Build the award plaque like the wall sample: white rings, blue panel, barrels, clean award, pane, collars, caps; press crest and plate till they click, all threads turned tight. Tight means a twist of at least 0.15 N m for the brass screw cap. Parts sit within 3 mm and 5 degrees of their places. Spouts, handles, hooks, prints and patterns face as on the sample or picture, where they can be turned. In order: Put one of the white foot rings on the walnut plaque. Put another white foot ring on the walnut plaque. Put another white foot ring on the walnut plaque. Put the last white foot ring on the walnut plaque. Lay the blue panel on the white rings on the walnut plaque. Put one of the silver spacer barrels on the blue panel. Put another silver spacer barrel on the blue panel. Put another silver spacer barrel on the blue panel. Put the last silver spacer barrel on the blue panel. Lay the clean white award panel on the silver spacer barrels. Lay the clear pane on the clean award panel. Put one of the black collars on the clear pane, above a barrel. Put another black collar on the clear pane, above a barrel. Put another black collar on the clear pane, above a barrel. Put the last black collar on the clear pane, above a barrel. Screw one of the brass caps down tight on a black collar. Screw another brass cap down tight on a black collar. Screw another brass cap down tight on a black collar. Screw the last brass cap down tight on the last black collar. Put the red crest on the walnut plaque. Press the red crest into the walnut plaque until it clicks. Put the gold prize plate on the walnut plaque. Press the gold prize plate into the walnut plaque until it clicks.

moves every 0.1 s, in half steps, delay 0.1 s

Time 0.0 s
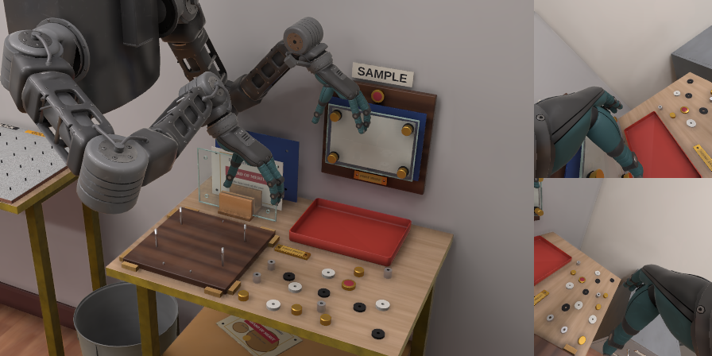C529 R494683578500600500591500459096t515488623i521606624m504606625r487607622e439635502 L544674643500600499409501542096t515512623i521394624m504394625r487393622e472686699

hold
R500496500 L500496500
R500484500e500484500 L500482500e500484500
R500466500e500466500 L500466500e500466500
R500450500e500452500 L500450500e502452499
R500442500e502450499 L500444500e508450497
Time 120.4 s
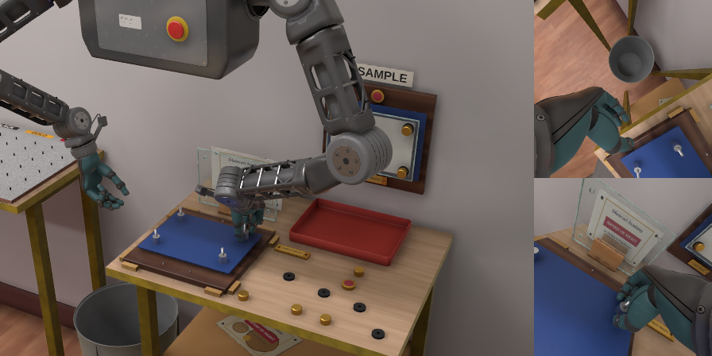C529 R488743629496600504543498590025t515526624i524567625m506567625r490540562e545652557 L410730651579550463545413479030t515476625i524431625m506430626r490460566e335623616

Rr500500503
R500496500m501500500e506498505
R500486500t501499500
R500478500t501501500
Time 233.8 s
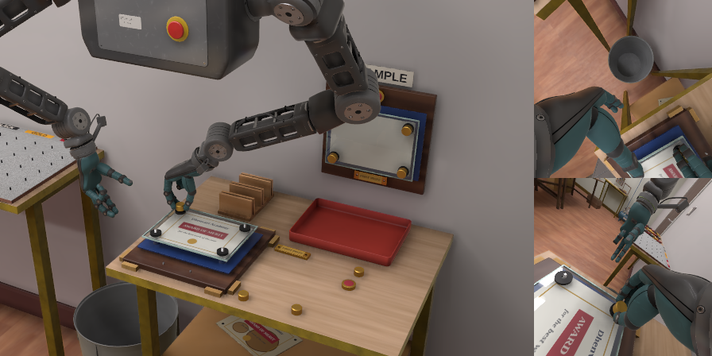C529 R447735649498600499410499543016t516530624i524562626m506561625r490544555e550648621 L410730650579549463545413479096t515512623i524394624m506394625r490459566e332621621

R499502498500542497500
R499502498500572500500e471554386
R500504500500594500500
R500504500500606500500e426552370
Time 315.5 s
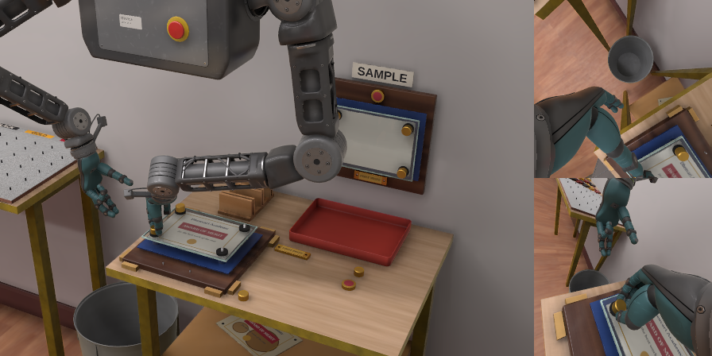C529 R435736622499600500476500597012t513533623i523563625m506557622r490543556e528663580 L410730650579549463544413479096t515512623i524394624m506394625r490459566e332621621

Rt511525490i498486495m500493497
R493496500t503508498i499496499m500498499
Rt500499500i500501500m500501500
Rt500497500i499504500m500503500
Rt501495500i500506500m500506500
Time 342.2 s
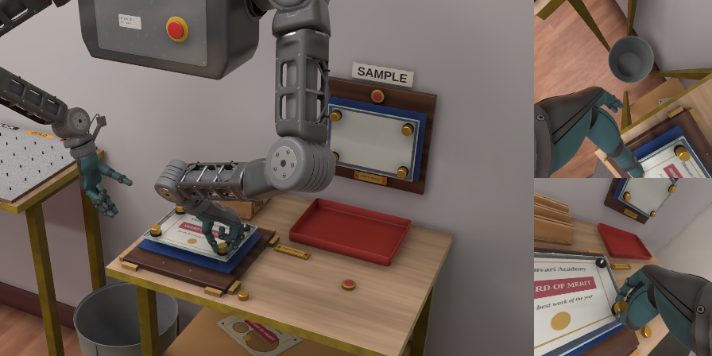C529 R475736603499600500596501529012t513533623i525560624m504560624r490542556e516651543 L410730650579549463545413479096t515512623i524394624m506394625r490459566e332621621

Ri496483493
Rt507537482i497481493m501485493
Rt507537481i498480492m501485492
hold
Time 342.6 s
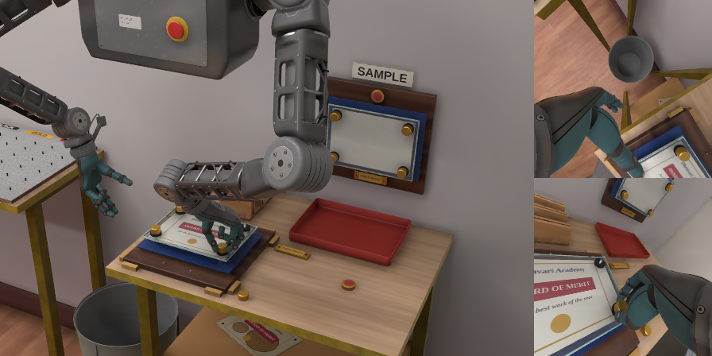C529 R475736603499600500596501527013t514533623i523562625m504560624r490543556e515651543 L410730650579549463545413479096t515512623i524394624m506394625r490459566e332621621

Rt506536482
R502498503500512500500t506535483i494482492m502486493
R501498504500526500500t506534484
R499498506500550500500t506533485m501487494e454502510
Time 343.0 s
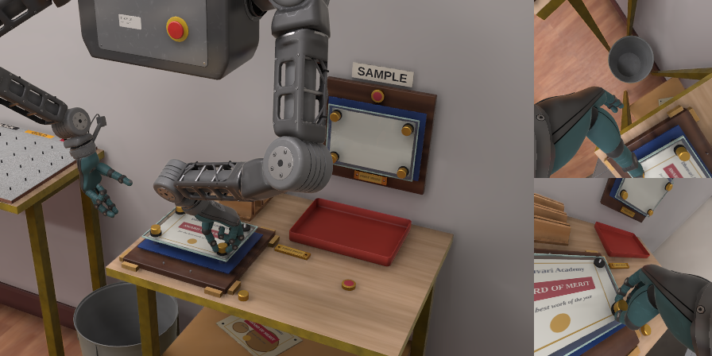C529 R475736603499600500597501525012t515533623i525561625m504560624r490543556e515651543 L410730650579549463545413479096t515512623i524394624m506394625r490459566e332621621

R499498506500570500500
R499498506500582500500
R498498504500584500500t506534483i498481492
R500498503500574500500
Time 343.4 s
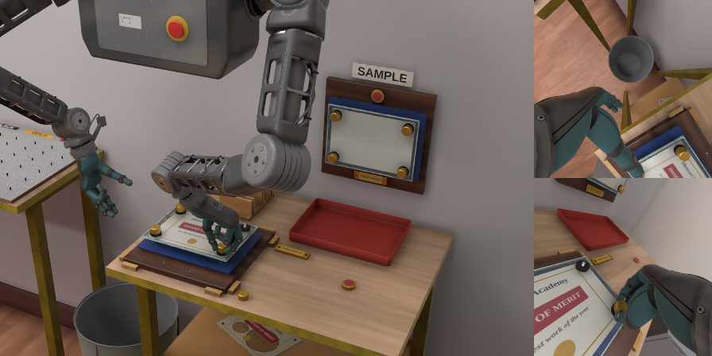C529 R475736603500600500599500483014t514532624i522562625m505560624r490543556e503651544 L410730650579549463545413479096t515512623i524394624m506394625r490459566e332621621

R500498503500560500500
R500498503500536500500e474500509
R500498503500516500500
hold
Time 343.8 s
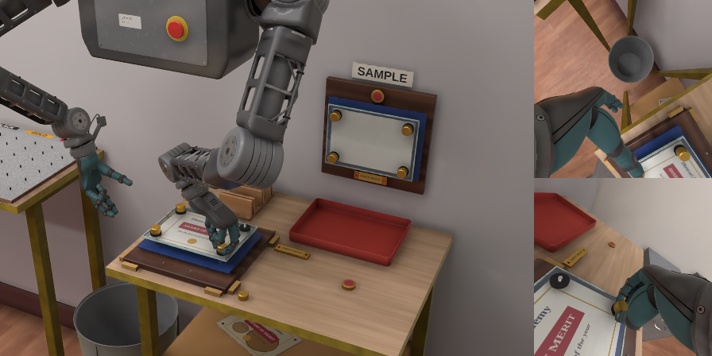C529 R475736604500600499584500445013t514533623i524562625m506561624r490543556e493650546 L410730650579549463545413479096t515512623i524394624m506394625r490459566e332621621

hold
Rt507533484
Rt507531486i497482493m500487494
Rt507534484i496480492m500485493
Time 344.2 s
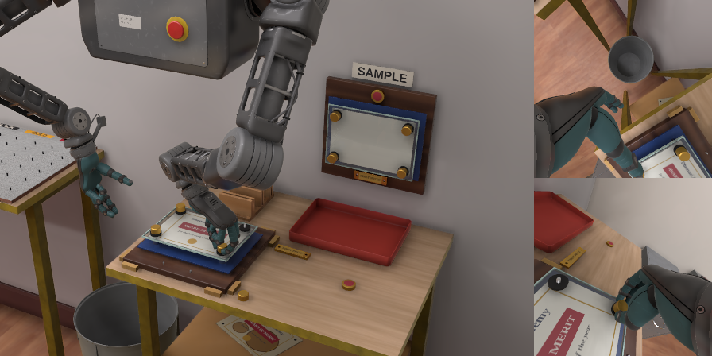C529 R475736604500600499583500444013t514533623i524562625m506561624r490543556e493650547 L410730650579549463545413479096t515512623i524394624m506394625r490459566e332621621

hold
hold
Rt504523491i498486495m500491496
Rt501506498i500496499m500498499
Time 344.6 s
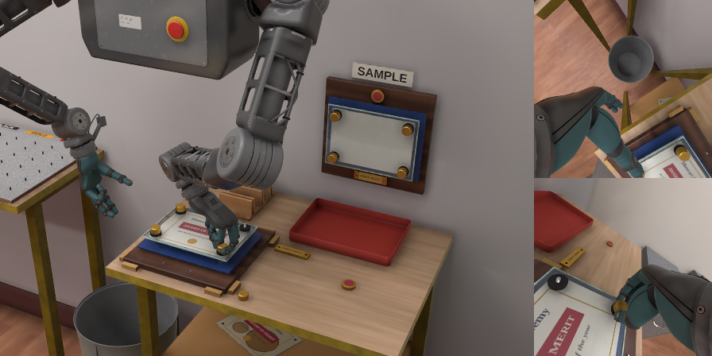C529 R475736603500600499583500444014t515533624i523563625m506561624r490543556e493650547 L410730650579549463545413479096t515512623i524394624m506394625r490459566e332621621

Rt500499500i501501500m500502500
Rt500497500i500503500m500504500
Rt500493500i500506500m500507500r500500501
Rt500492500i499506499m501507500r500499505
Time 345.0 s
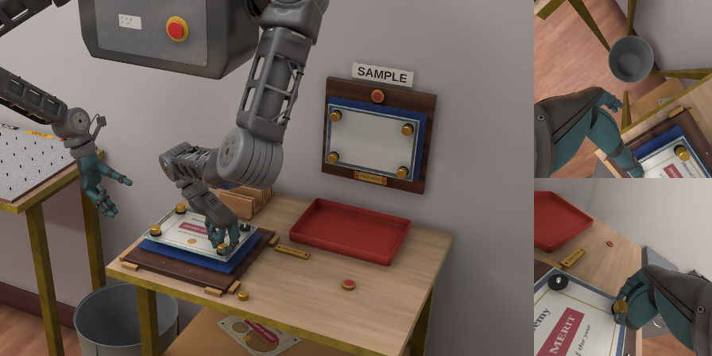C529 R475735604499600499583500444019t515531624i524565626m506563624r490543556e493650547 L410730650579549463545413479096t515512623i524394624m506394625r490459566e332621621

Rt500495501i500503500m501506501r500497506
Rm501501501r500498507
Rr500499505
Rt500501500i500499500r500500504
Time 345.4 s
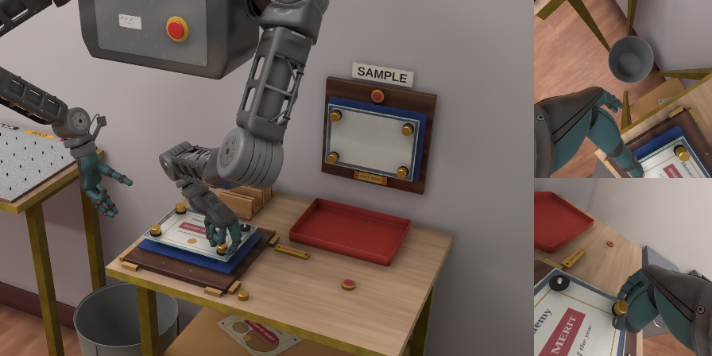C529 R475735604499600500583500444032t515524624i524570625m507571625r490540562e493650547 L410730650579549463545413479096t515512623i524394624m506394625r490459566e332621621

R502500499500496500500
R502500499500478500500
R500500500500454500500
R500500500500426500500
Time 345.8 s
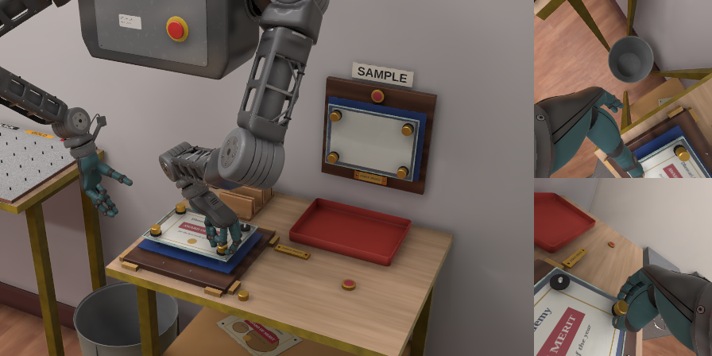C529 R476735604499600500586500449030t515524625i524569625m507569625r490540566e494650546 L410730650579549463545413479096t515512623i524394624m506394625r490459566e332621621

R500500500500408500500
R502500499500400500500e597506489
R502500499501398502500
R502500499501398502500
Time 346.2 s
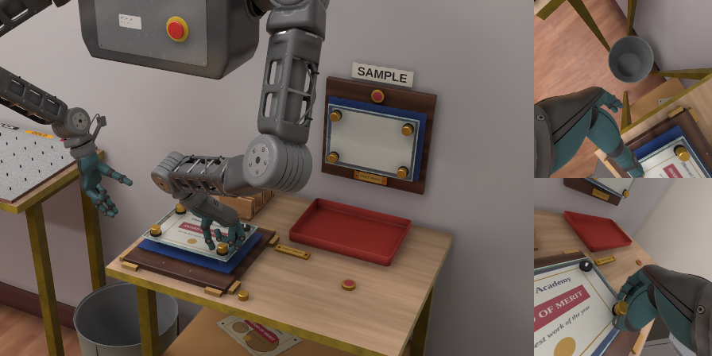C529 R475735604500600499600500504030t515524624i524569625m507569625r490540566e508651544 L410730650579549463545413479096t515512623i524394624m506394625r490459566e332621621

R502500499500400500500
R500500500500400500500e606490510
R501500502501406502500t500509500i500492500m500492500
R502500499501422502500t500507498i500497499m499497499
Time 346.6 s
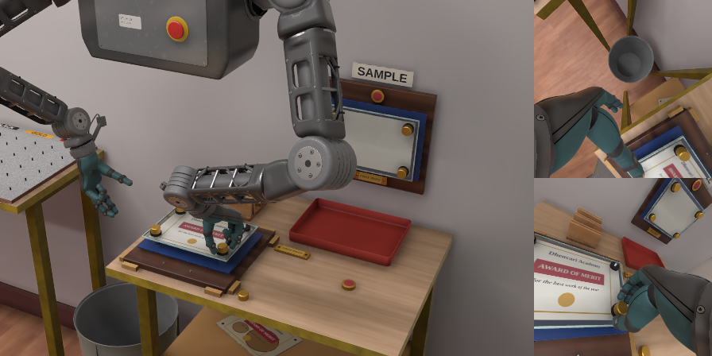C529 R475735604500600499573500568030t515524624i524569625m507569625r490540566e529650544 L410730650579549463545413479096t515512623i524394624m506394625r490459566e332621621

R499500498501446502500t500501500i500498500m500498500
R500500503500472500500i500496500m500495500
R502500503500492500500i500497500m500496500
Ri500495500m500495500
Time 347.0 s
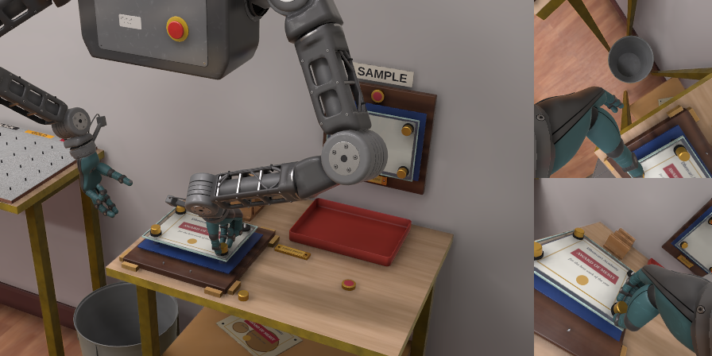C529 R476735603500600500540500592022t515528624i524564625m507564625r490540566e542648546 L410730650579549463545413479096t515512623i524394624m506394625r490459566e332621621

Rt501513497i499496499m500495498r500500499
R500500500500502500500t503528490i498488496m499488494r500500497
R500500500500508500500t505541481i497482492m498482490
R498498501500522500500t504540480i497482491m499481489r500500497
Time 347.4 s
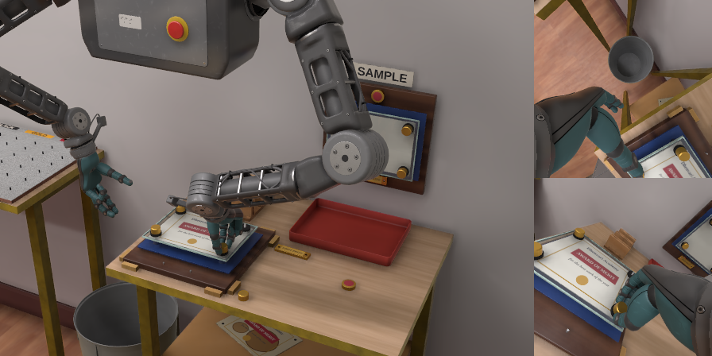C529 R476735603500600500540500592016t516530624i523560625m506561625r490540565e542648546 L410730650579549463545413479096t515512623i524394624m506394625r490459566e332621621

R500498503500540500500t504539481i497481492m500480490r500500497
R500498503500560500500t503532486i497486494m500484492e441512492
R498498501500576500500t504530488i497488496m494483492r500500497
R500498500500582500500t506526490i498491497m495484493
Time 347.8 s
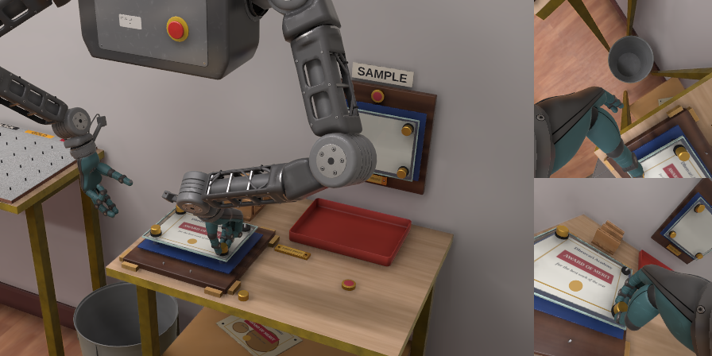C529 R476736603500600500562500579014t513531624i524558624m511562625r490540561e534650545 L410730650579549463545413479096t515512623i524394624m506394625r490459566e332621621

R500498500500580500500t507525491m497485494r500501497
R500498500500564500500i498490496m499485493
R498498501500546500500t505527490i497489496r500501498e457506503
R498498501498522501500t504529488i497488495m499484492r500501499
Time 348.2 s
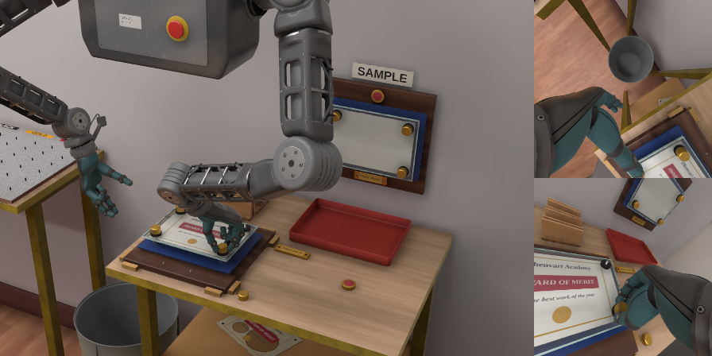C529 R476735604500600500593500537015t515531624i524559625m506561625r490541557e518651543 L410730650579549463545413479096t515512623i524394624m506394625r490459566e332621621

R498498501498508501500r500501499
Rt504526490i499489496m498485493r500501499
R499498498500500500500t503522492i499491497m499487494
hold
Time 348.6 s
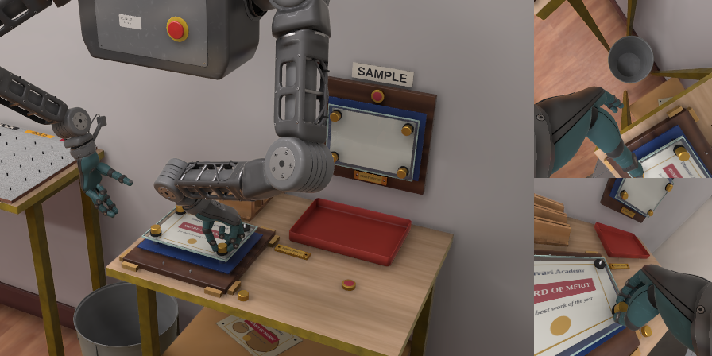C529 R476735604500600500596500527015t515531624i523559625m506561625r490542556e516652544 L410730650579549463545413479096t515512623i524394624m506394625r490459566e332621621

hold
hold
R498498501500514500500
R500498503500534500500
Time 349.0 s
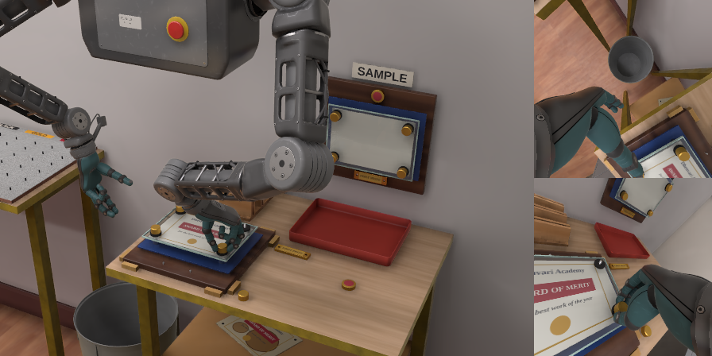C529 R476735604500600500596500527015t515531624i524560625m506561625r490543556e516652543 L410730650579549463545413479096t515512623i524394624m506394625r490459566e332621621

R498498504500558500500
R498498504500574500500t503525491i498489496m499485493
R498498504500582500500t504528489i498487495m499484492
R498498504500582500500t504531487i498486494m499482491e433496514
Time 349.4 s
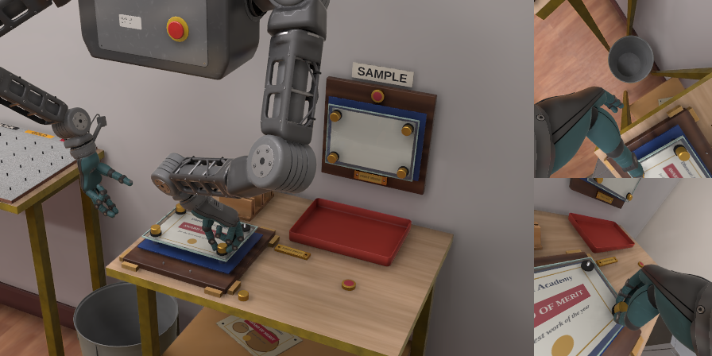C529 R476735604500600500600500493015t515531624i523560625m506562625r490543556e506651544 L410730650579549463545413479096t515512623i524394624m506394625r490459566e332621621

R498498501501570502500t505533486i497485494
R497498502501552502500t505532486m499481490
R497498502500530500500i497486494
Rt505531486
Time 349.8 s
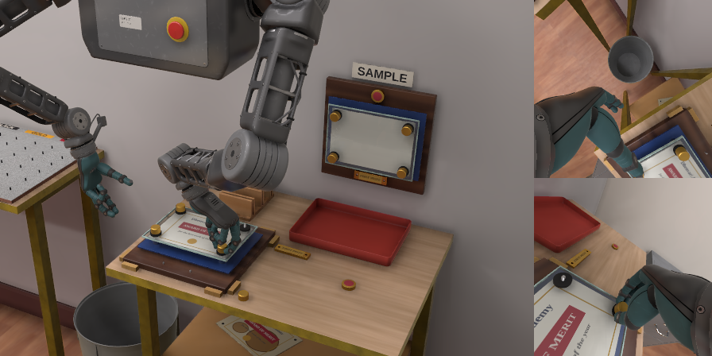C529 R476736604500600500585500448014t514531624i523559625m508562625r490543556e494650546 L410730650579549463544413479096t515512623i524394624m506394625r490459566e332621621

hold
Rt505530487i498487494
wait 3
Rt504520493i498491497m496486494
R498498501t501505499i500498500m499497499
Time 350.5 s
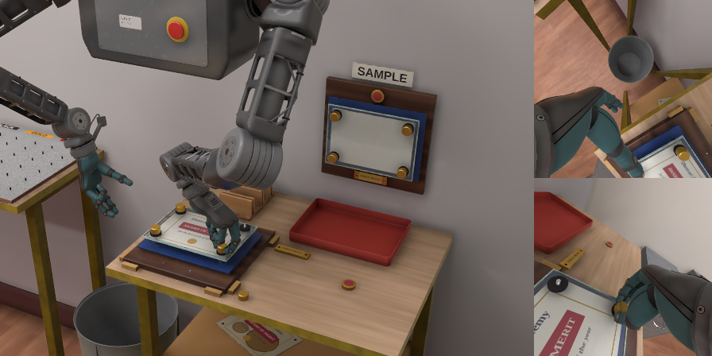C529 R476736604500600499582499443015t515531624i524559624m510562625r490543556e493650547 L410730650579549463545413479096t515512623i524394624m506394625r490459566e332621621

Rt500498500i500502500m501501500
R498498501501496502500t500496500i500503500m502503500
R498498501501480502500t500494500i500506500m501507500r500500501
R498500501500458500500t500494500i499508500m498506499r500499505
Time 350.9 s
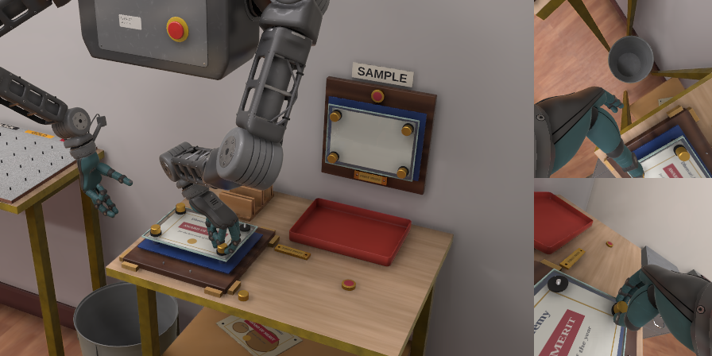C529 R476735604500600500583500444020t515529624i524562625m511565626r490543556e493650546 L410730650579549463545413479096t515512623i524394624m506394625r490459566e332621621

R500500500500432500500t500497500i499508500r500497506
R502500499500412500500i499503500m496500500r500498507e581508488
R502500499500400500500i500499500r500499505
R502500499500398500500
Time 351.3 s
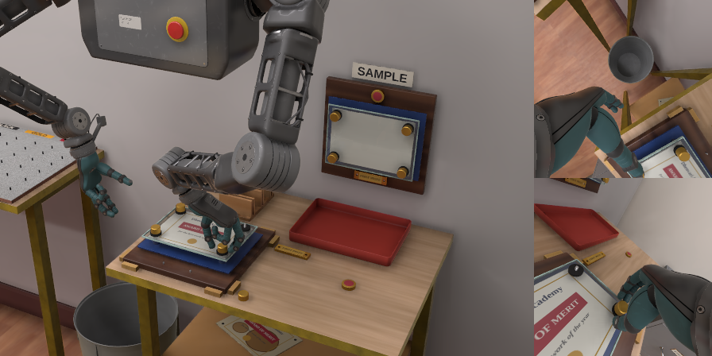C529 R475735604500600500598500483032t515524624i524571625m508571625r490540562e503651544 L410730650579549463545413479096t515512623i524394624m506394625r490459566e332621621

R500500500501398502500r500500502
R502500499501400502500e608494500
R503500500500400500500
R503500500500402500500t500505500i500495500m500494500
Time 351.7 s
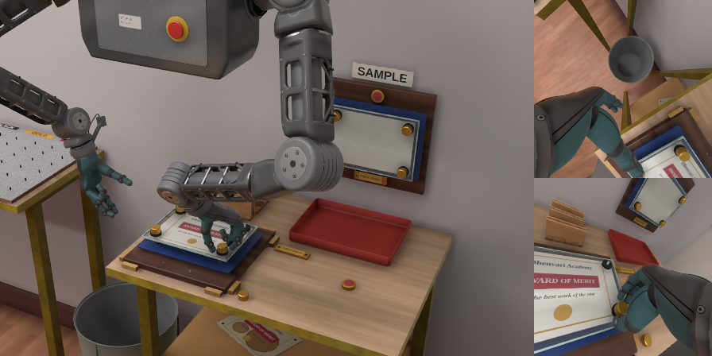C529 R475735604500600500586500551030t515524624i524569625m506570625r490540566e523651543 L410730650579549463545413479096t515512623i524394624m506394625r490459566e332621621

R499500498500418500500t500504500i500498500m500498499
R500500497501440502500t502516496i499493498m500492497r500500498
R498500501500468503500t500504500i500496500m500495500r500500501
Rt500497501i500498501m500497501r500500501
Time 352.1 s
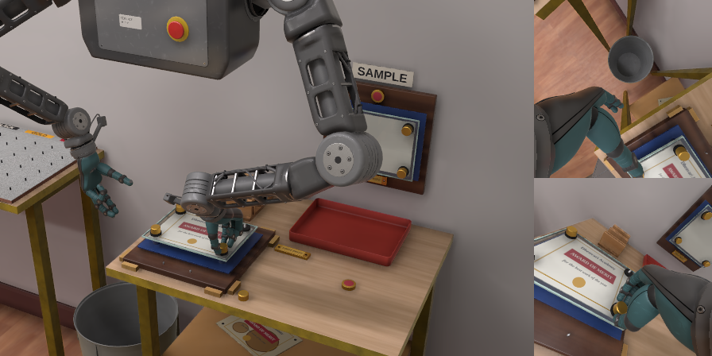C529 R476735603500600500545500590021t515529624i523565625m506565624r490540565e540648546 L410730650579549463544413479096t515512623i524394624m506394625r490459566e332621621

Rt500509498i499498500m500497499r500501500
R501500502500502500500t502528489i498490496m499491495r500500497
Rt503532487i498489495m499489494
R502500503502506499500t503528488r500500497
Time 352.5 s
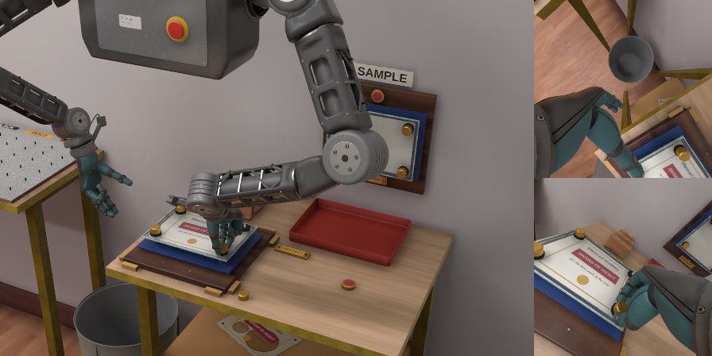C529 R475735603499600499540501592016t516531624i523562625m506563625r490541565e542648546 L410730650579549463545413479096t515512623i524394624m506394625r490459566e332621621

R502498503502518499500t503531486i499487495m500487493r500500497e486506501
R502498503500536500500t503535483i499485494m500485492r500500497
R501498504500558500500t504536482m499483492r500500497
R501498504500576500500i497486494r500501497
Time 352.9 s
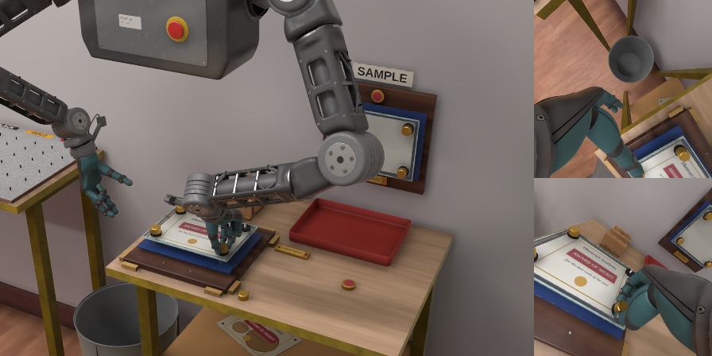C529 R476736603500600500550500587015t515532623i524561624m507563624r490540561e539649546 L410730650579549463545413479096t515512623i524394624m506394625r490459566e332621621

R500498503500584500500i497487495r500501497
R501498502500582500500e416510496
R501496502500570500500
R501496502499552498500m501483491r500501499
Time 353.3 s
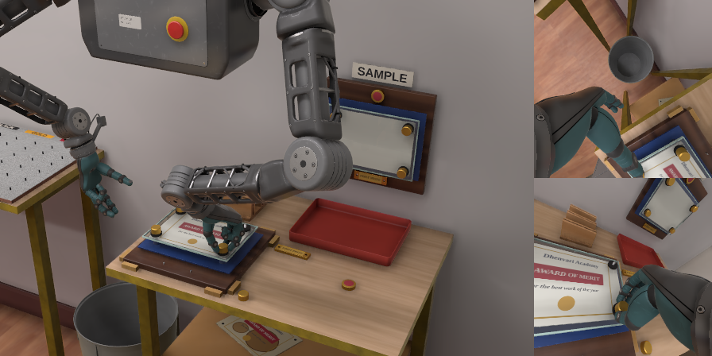C529 R475736603499600500587501549014t514533623i524561624m505563624r490541557e523651543 L410730650579549463545413479096t515512623i524394624m506394625r490459566e332621621

R501498502499528498500
R500498500500510500500
hold
hold
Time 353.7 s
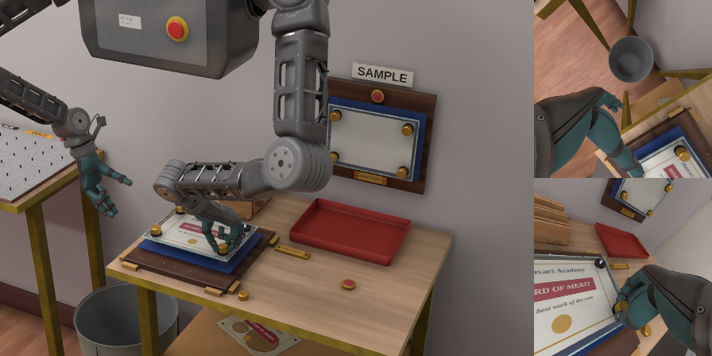C529 R475736603500600500596500527014t514533623i524561624m507564624r490542556e515652543 L410730650579549463545413479096t515512623i524394624m506394625r490459566e332621621

hold
hold
hold
R501496502500516500500
R500496503500534500500
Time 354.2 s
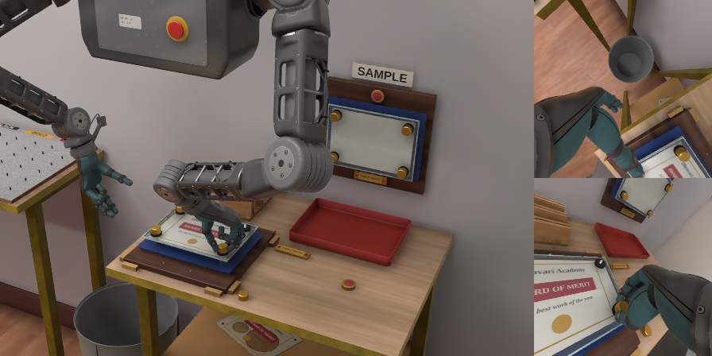C529 R475736603500600500596500527014t514533623i524561624m507564624r490542556e515652543 L410730650579549463545413479096t515512623i524394624m506394625r490459566e332621621

R500498503500558500500
R500496503500574503500t507535482m498481490r500501499e436500509
R498496501500582503500
R498496501500582500500
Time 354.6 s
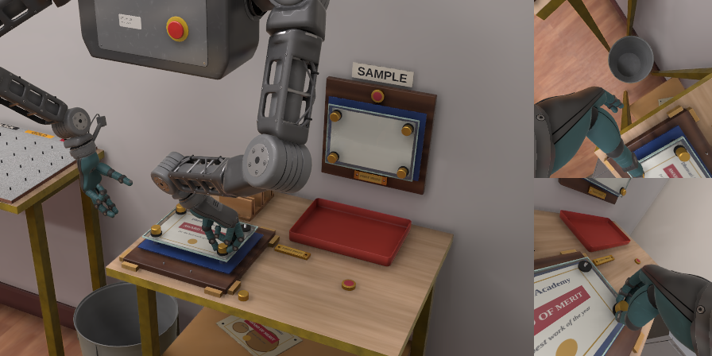C529 R476736604500600500599500485014t513533623i524560624m506564624r490543556e506652544 L410730650579549463545413479096t515512623i524394624m506394625r490459566e332621621

R499496498500568500500
R497496500500550500500
R500496500500528500500
hold
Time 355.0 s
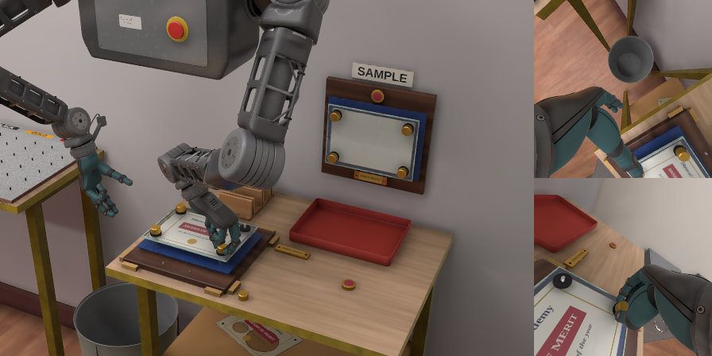C529 R476736604500600500584500445014t515533623i524561624m505564624r490543555e494650546 L410730650579549463545413479096t515512623i524394624m506394625r490459566e332621621

hold
hold
hold
hold
